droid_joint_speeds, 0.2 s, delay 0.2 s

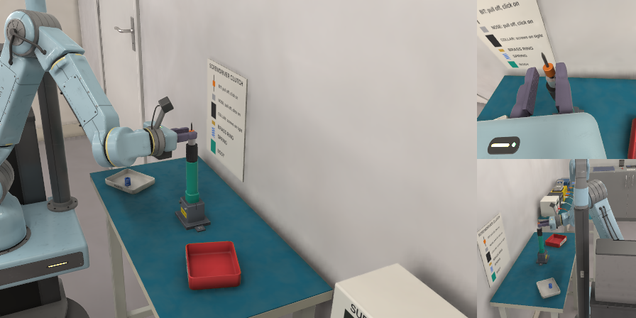R joints -75 20 -39 121 84 95 17, 311 459 242, -23 97 -8, 97 23 0, 24. Torso joints 320. Base. Camera 1323 72 669, -81 42 -41, 44 90 3

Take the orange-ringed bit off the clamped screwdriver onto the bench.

[-0.03, -0.04, -0.01, 0.03, 0.00, -0.07, 0.06, 0.99, 0.000, 0.000, 0.000, 0.00]
